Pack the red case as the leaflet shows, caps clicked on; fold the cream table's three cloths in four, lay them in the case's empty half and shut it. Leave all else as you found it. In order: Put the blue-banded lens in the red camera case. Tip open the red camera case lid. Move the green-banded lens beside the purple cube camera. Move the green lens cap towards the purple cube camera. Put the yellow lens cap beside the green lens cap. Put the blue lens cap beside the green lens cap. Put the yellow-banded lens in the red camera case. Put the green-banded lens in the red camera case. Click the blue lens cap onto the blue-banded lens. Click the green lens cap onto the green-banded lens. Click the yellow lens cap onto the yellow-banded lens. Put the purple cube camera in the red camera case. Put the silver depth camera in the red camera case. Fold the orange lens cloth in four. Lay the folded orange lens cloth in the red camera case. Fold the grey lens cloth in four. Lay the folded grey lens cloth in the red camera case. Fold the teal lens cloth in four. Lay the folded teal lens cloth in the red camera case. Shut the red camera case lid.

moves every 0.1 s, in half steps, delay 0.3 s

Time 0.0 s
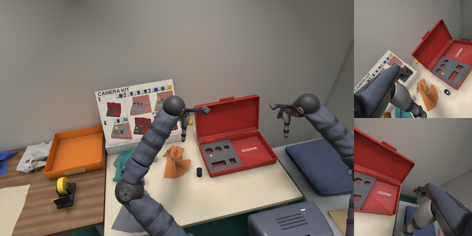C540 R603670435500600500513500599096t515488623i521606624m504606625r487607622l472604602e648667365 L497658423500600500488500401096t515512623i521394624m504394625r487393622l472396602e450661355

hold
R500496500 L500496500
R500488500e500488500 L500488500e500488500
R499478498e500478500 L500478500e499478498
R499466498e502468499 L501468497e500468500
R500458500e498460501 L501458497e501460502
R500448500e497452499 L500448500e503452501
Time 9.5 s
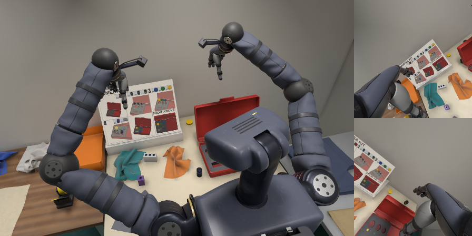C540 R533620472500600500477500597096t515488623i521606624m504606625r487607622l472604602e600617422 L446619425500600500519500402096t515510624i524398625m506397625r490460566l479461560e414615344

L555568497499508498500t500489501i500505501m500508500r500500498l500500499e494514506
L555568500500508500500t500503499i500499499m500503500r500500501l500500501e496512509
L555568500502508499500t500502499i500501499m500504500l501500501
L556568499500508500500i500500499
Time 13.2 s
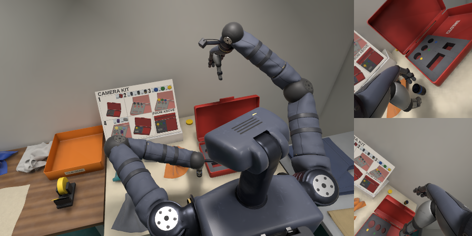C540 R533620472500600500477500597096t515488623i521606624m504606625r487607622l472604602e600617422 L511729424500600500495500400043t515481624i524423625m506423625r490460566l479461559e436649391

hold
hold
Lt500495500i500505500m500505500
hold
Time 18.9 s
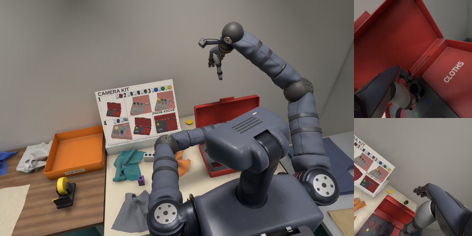C540 R533620472500600500477500597096t515488623i521606624m504606625r487607622l472604602e600617422 L552726465500600500494500400020t514472624i524437625m506437625r490457556l478458551e477667406

L500510500e500522496
L500510500e500520496
L500510500e503520496
L502510499e500516496
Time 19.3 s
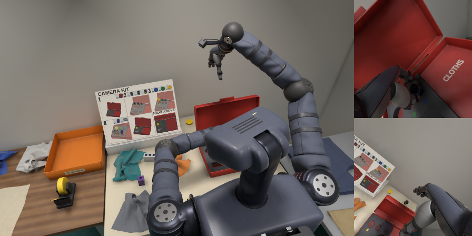C540 R533620472500600500477500597096t515488623i521606624m504606625r487607622l472604602e600617422 L552728465500600500494500400020t514472624i524437625m506437625r490457556l478458551e477672405

L501512497
L500508500
hold
hold
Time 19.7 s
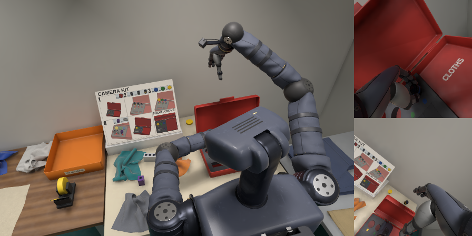C540 R533620472500600500477500597096t515488623i521606624m504606625r487607622l472604602e600617422 L552730465500600500494500400020t514472624i524437625m506437625r490457556l478458551e477675404

hold
L500500500
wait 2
Lt502483496m500507498
L500500500
hold
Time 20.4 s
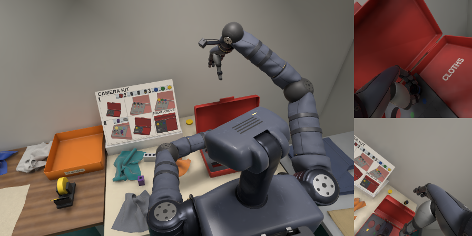C540 R533620472500600500477500597096t515488623i521606624m504606625r487607622l472604602e600617422 L552730465500600500494500400020t514473624i524437625m506437625r490457556l478458551e478675404

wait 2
L499504498t502488497i499506498m500505498
L499506498t500496499i500502499m500502499
Lt500501500i500499500m500499500
L500506500497500499500t500502500i500498500m500498500
Lt500503500i500497500m500496500
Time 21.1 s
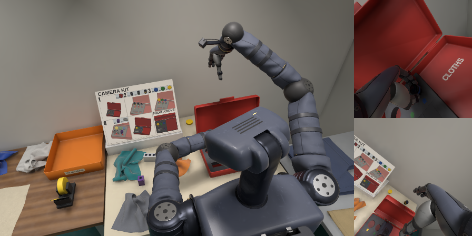C540 R533620472500600500477500597096t515488623i521606624m504606625r487607622l472604602e600617422 L552730465500600500494500400021t514473624i524437625m506437625r490457556l478458551e477675404

L500502500500500500500t500504500i500495500m500495500
Lt500510500i500489500m500488500r500501502l500501501
Lt501507500r500502506l501502505
Lr500501505l500502504
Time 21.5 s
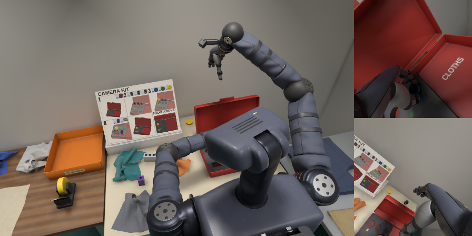C540 R533620472500600500477500597096t515488623i521606624m504606625r487607622l472604602e600617422 L552731465500600499494499400028t514476624i524433625m506433625r490457556l478458551e478676404

Lr500501503l501501506
L500496500t500501500i500498500m500499500r500502503
L499478498t500501500r500502503l501500504
L499456498t500502500i500498500m500498500r500501503l500500502
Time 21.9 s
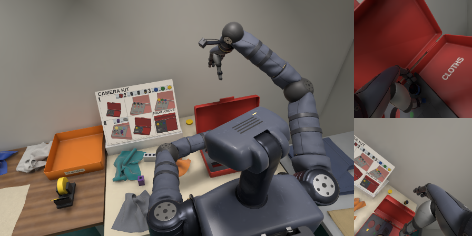C540 R533620472500600500477500597096t515488623i521606624m504606625r487607622l472604602e600617422 L552731465500600500494500400045t515483624i524424625m506423625r490459561l478460555e477676404

L498434496
L491422491t500503500i500497500m500497500r500499502
L474424482e462458502
L456434474t500503500i500497500m500497500
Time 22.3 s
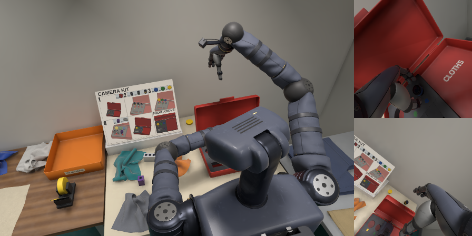C540 R533620472500600500477500597096t515488623i521606624m504606625r487607622l472604602e600617422 L551723464500600500494500400048t515485624i524422625m506422625r490461564l478461559e476672405

L444446467i500498500
L437456463t500503500i500497500m500497500
L434462461
L431464464t500502500i500498500m500498500
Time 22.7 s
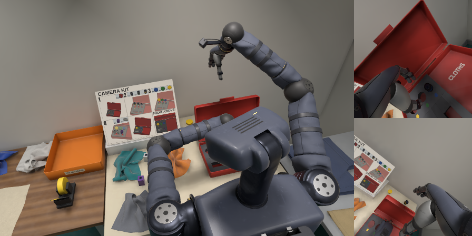C540 R533620472500600500477500597096t515488623i521606624m504606625r487607622l472604602e600617422 L545709460500600500494500400053t515487624i524419625m506419625r490460566l478461559e470666405

L426468472e427482473
L421474476e427482469
L418480483e432488466
L416484488e428494459
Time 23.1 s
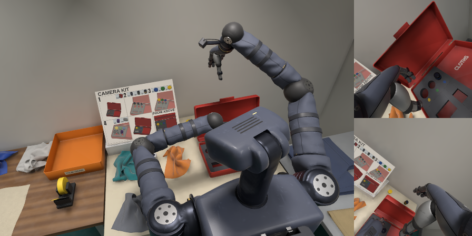C540 R533620472500600500477500597096t515488623i521606624m504606625r487607622l472604602e600617422 L528700452500600500494500400059t515490624i524416625m506416625r490460566l478461559e451661400

L416486491
L416488491
L416488491
L414486492
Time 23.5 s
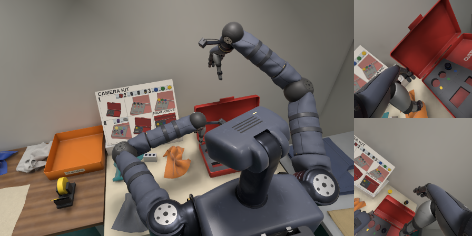C540 R533620472500600500477500597096t515488623i521606624m504606625r487607622l472604602e600617422 L510696449500600500494500400059t515490624i524416625m506416625r490460566l478461559e435660391

L414486492
L418488492
L437490493e464490458
L460492497
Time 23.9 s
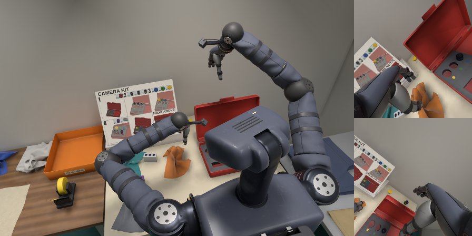C540 R533620472500600500477500597096t515488623i521606624m504606625r487607622l472604602e600617422 L492694447500600500494500400059t515490624i524416625m506416625r490460566l478461559e423660380

L481496499
hold
hold
hold
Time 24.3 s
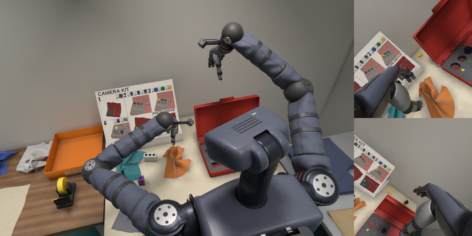C540 R533620472500600500477500597096t515488623i521606624m504606625r487607622l472604602e600617422 L482692446500600500494500400059t515490624i524416625m506416625r490460566l478461559e417658373

R505510509r500498500l500499501
R509522518497500499500t500507502i500497501m500498500r500495500l500497502
R514532526t500503501m500497500r500497500l500498501
R517538532496502500500t500506502i500496501r500496500l500497502
R520540533t500519503i500489502m500493500r500496500l500497502
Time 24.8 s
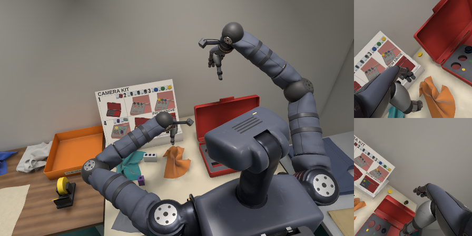C540 R533622473500600500477500597096t515488623i521606624m504606625r487605622l472604603e600619423 L482692446500600500494500400059t515490624i524416625m506416625r490460566l478461559e417658373

R518542533497500499500t500504500i500495500m500495500r500495500l500496502
R518542533496500497500t500500499i500497499m500495500r500495500
R518540533t500495498i500499499m500495500r500495500l500496502
R518540533497502499500t500500499i500496500m500495500r500495500l500497501
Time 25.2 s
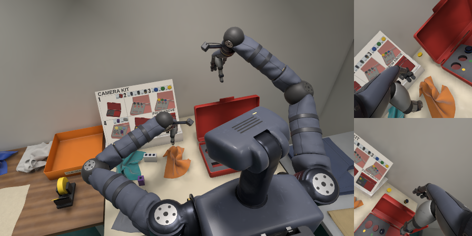C540 R537630480500600497478503597082t515501626i521597626m504600625r488600622l472599605e603623425 L482692446500600500494500400059t515490624i524416625m506416625r490460566l478461559e417658373

R518540533496502500500t500503500i500495500m500495500r500495500l500496502
R518540533496500500500t500504500i500495500m500495500r500495500l500497501
R518540533497500499500t500504500i500496500m500495500r500495500l500494502
R518542533497500499500t500504500i500495500m500495500r500495500
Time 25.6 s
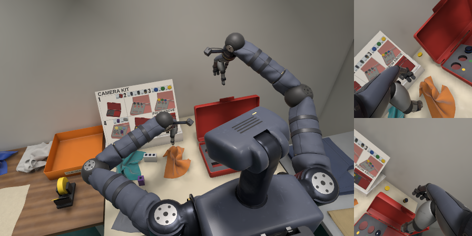C540 R541639487502600494479506598079t515499625i521593626m504595625r488593622l472594607e604628427 L482692446500600500494500400059t515490624i524416625m506416625r490460566l478461559e417658373

R518542533497502499500t500507500i500495500m500495500r500495500l500494501
R517540532497502499500t500504500i500495500m500495500r500495500
R517540532497500499500t500507500i500495500m500495500r500495500l500496500
R516542525497500499500t500504500i500495500m500495500r500495500l500497500
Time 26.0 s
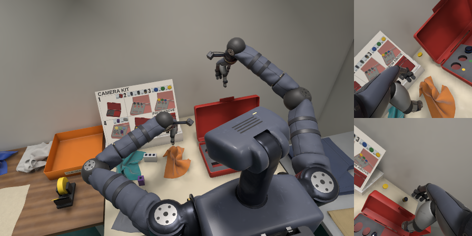C540 R545648494502600491479509597069t515504625i521587625m504588625r488587622l472588609e604632428 L482692446500600500494500400059t515490624i524416625m506416625r490460566l478461559e417658373

R513546520497500499500t500507500i500495500m500495500r500495500l500496500
R511552508t500504500i500495500m500495500r500495500l500497500
R507556496t500504500i500495500m500495500r500495500l500497500
R504546491t500504500i500496500m500495500l500497500
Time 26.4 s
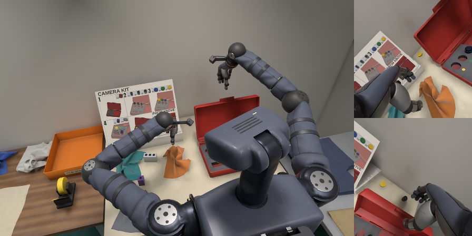C540 R548657500502599489479512597056t515511625i521581625m504582625r488581622l472582610e604637429 L482692446500600500494500400059t515490624i524416625m506416625r490460566l478461559e417658373

R504530491t500504500i500497500m500496500l500497500
R499514494t500502500m500499500
Rt500511498i500494499m500497499
R499500498t500502500i501500500m500499500
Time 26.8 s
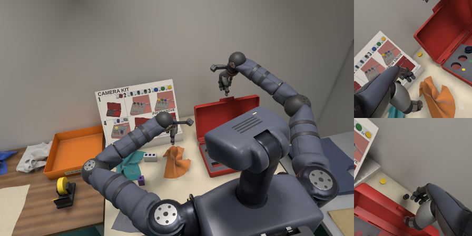C540 R550667500503599488479512597044t515516625i521575625m504576625r488576622l472578610e609642429 L482692446500600500494500400059t515490624i524416625m506416625r490460566l478461559e417658373

Ri500501500
Rt500498500i500501500r500498500l500498500
R502504499m500499500
R501508497
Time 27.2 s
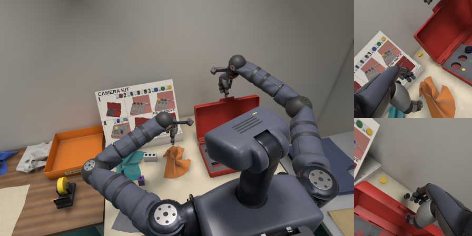C540 R549669499503599488479512597036t515522624i521572625m504574625r488575622l472577610e610643429 L482692446500600500494500400059t515490624i524416625m506416625r490460566l478461559e417658373

R501512497t500501500r500497500l500497500
R501512497t501512498i500495499m500497499
R501510497t500501500i500500501m500499500
R501510497t501513497i500493499m500496499
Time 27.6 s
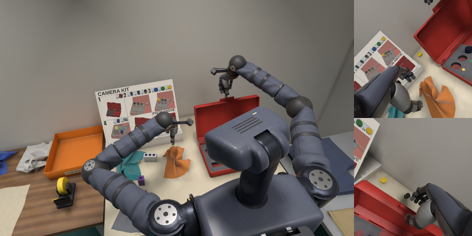C540 R550670499503599488479512597037t515521624i521573625m504573625r488574622l472575610e611643429 L482692446500600500494500400059t515490624i524416625m506416625r490460566l478461559e417658373

R500510496t499498502i500498501m500497501r500498500l501498500
R500510496t500503500i500497499m500499500
R501512497t501513497i500493498m500496499
R501512497t500497500i500501500m500499500
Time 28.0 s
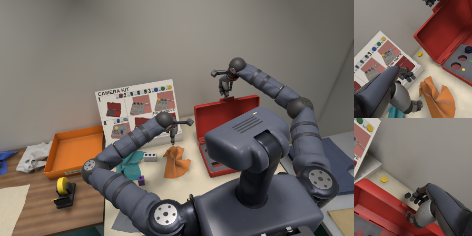C540 R550672499503599488479512597024t516530623i521568625m504570625r488571622l472573610e612645429 L482692446500600500494500400059t515490624i524416625m506416625r490460566l478461559e417658373

R501512497t499495501i500502501r500498500l500499500
R501510497m500500501
R501508497
R501506497
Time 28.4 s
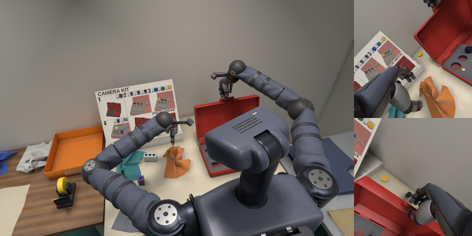C540 R550674498503599488479512597014t516536622i521564624m504567624r488569622l473571610e612646429 L482692446500600500494500400059t515490624i524416625m506416625r490460566l478461559e417658373

hold
hold
hold
R500498500t500504500i500496500m500495500r500495500l500495500
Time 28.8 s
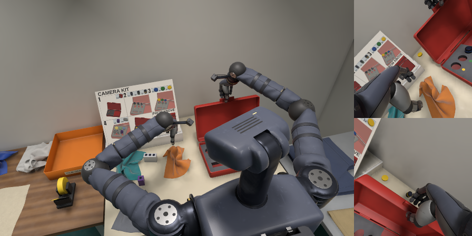C540 R550676497503599488479512597025t515527624i521568625m504567625r488568622l473570610e613647429 L482692446500600500494500400059t515490624i524416625m506416625r490460566l478461559e417658373

hold
Ri500496500m500495500r500495500l500495500
Rt500501500i500499500m500499500
Rt501511497i500494499m500497499
Rt500501500i500499500m500499500
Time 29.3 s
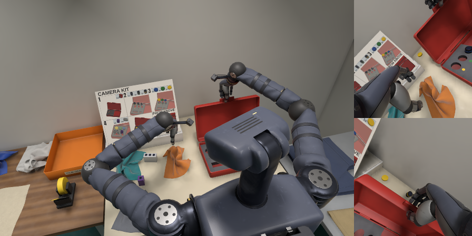C540 R550676498503599488479512597017t515531624i521564625m504563625r488563622l473566610e613647429 L482692446500600500494500400059t515490624i524416625m506416625r490460566l478461559e417658373

Rt501510498i500494499m500496499
Rt502516494i499490497m500494498r500495500l500495500
Rt502518492i499490496
Rt499492503i500503501m500502501r500501500l500500499
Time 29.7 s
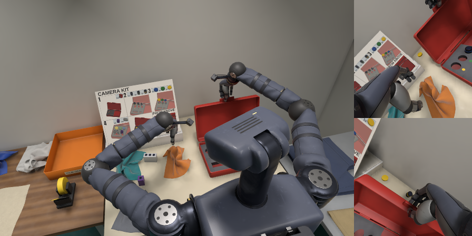C540 R550676498503599488479512597010t516536623i521561625m504561625r488562622l473564610e613647429 L482692446500600500494500400059t515490624i524416625m506416625r490460566l478461559e417658373

Rt499489503m500503501
Rt499489504i501504502r500503499
Rt500495501i500501500l500502500
R501500497t500501500r499500500
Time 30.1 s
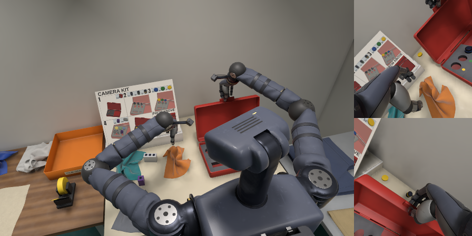C540 R550676498503599488479512597010t515535624i521561625m504561625r488561622l472562609e613647429 L482692446500600500494500400059t515490624i524416625m506416625r490460566l478461559e417658373

R502498495m500499499r500499500
R503496489503500501500r500499500
R504496486i500499500m500499500
R504496486503500501500
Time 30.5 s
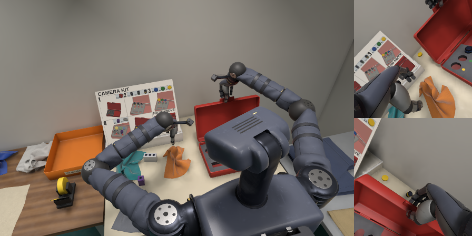C540 R550676497503599488479512597015t515531625i521562625m504562626r487563622l472564609e614647429 L482692446500600500494500400059t515490624i524416625m506416625r490460566l478461559e417658373

R502496487504500500500
R501496488
R502496487503500501500
R502496487504500503500
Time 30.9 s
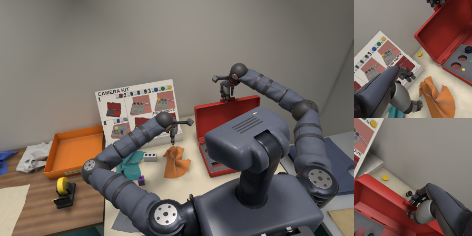C540 R551675495502600491479510597014t515532625i521562625m504562626r487562622l472564609e616647428 L482692446500600500494500400059t515490624i524416625m506416625r490460566l478461559e417658373

R502496487
R502496487503500501500m500499499
R502498487504500500500
R502498487
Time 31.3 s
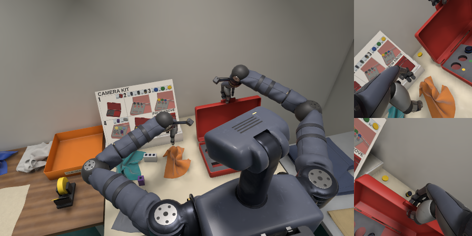C540 R551675492501600494479507598014t515532625i521562625m504562626r487562622l472564609e620647427 L482692446500600500494500400059t515490624i524416625m506416625r490460566l478461559e417658373

R502498487503500501500
R502496487503500501500m499499500
R502496487503500501500
R502496487504500500500
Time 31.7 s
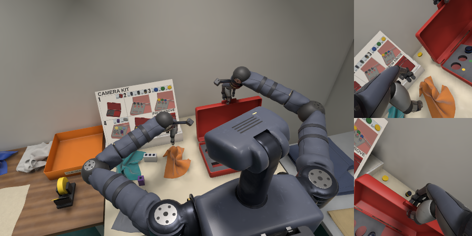C540 R551674490501600496479504598014t515532625i521562625m504561625r487562621l472564609e622647426 L482692446500600500494500400059t515490624i524416625m506416625r490460566l478461559e417658373

R503498489
R502498487503500501500
R502498487504500503500m501499500
R502498487504500503500
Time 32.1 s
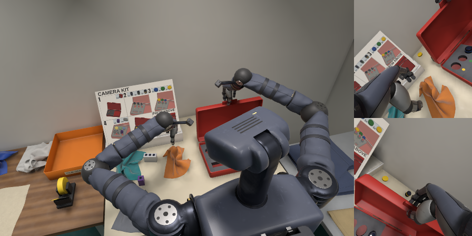C540 R552674487501600499479501598014t515532625i521562625m503561625r487562621l472564609e625647425 L482692446500600500494500400059t515490624i524416625m506416625r490460566l478461559e417658373

R504498486503500501500
R504498486504500500500
R502498487m500499499
R502500487503500501500
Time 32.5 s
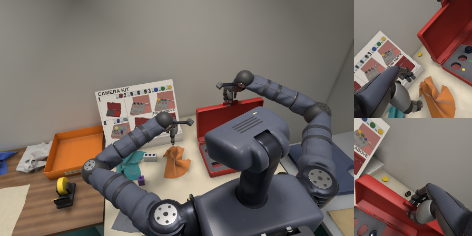C540 R553673485499600501479498598014t515532625i521561625m504561626r487562621l472564609e627648424 L482692446500600500494500400059t515490624i524416625m506416625r490460566l478461559e417658373

R502500487503500501500
R502498487503500501500
R502498487503500501500
R502498487503500501500
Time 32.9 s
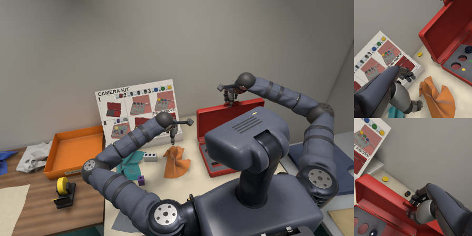C540 R553673482499600504479496598014t515532625i521561625m504561625r487562621l472564609e630648423 L482692446500600500494500400059t515490624i524416625m506416625r490460566l478461559e417658373

R502500487504500500500
R503500489m501500500
R502500487503500501500m500500501
R502500487503500501500m500500501
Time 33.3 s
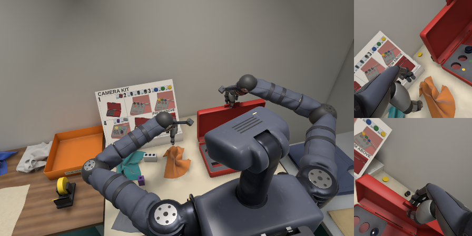C540 R554673480499600507479493598014t515532625i521561625m504561625r487562621l472564609e632648422 L482692446500600500494500400059t515490624i524416625m506416625r490460566l478461559e417658373

R502500487503500501500m499500500
R502500487503500501500
R502500487504500500500
R502500487504500500500
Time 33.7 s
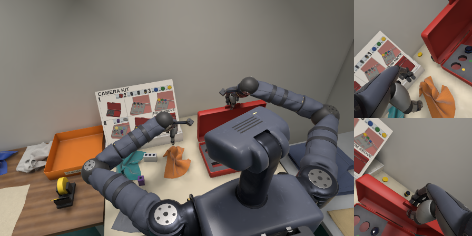C540 R554673477498600509480491597014t515532625i521561625m504561626r487562621l472564609e633649421 L482692446500600500494500400059t515490624i524416625m506416625r490460566l478461559e417658373

R502500487503500501500
R502500487504500503500
R503500489
R503502489503500501500
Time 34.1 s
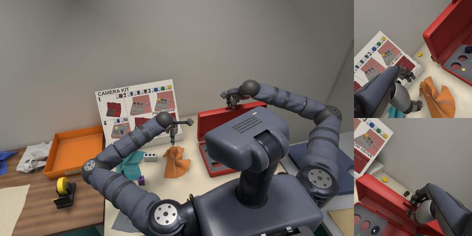C540 R554673475498599512480488597014t515532625i521561625m504562625r487562621l472564609e635649420 L482692446500600500494500400059t515490624i524416625m506416625r490460566l478461559e417658373

R502502487503500501500
R502502487503500501500
R502500487504500500500
R502500487504500500500
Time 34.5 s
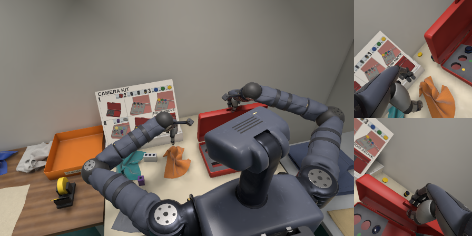C540 R555674473497599514480485597014t515532625i521561625m504561625r487562621l472564609e637650419 L482692446500600500494500400059t515490624i524416625m506416625r490460566l478461559e417658373

R502502487503500501500
R502502487503500501500
R503502489503500501500
R503502489503500501500
